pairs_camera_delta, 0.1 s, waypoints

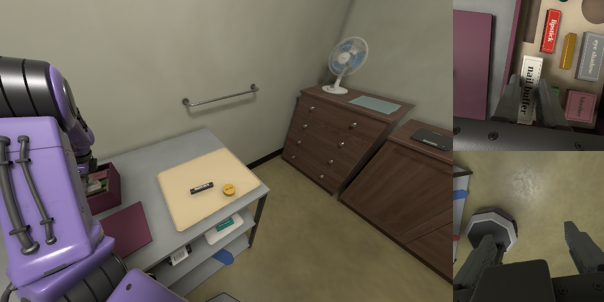R 606 142 286, 0 76 65, 92 26 -31, 94. L -533 128 559, -32 83 45, -50 -56 66, 24. Base. Camera 596, 0 -76 -64

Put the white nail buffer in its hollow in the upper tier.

R: position x=+0 y=-1 z=+0 | L: position x=+0 y=+19 z=+16 grip=-5 | base forward=+0 left=+0 turn_left=+0.0
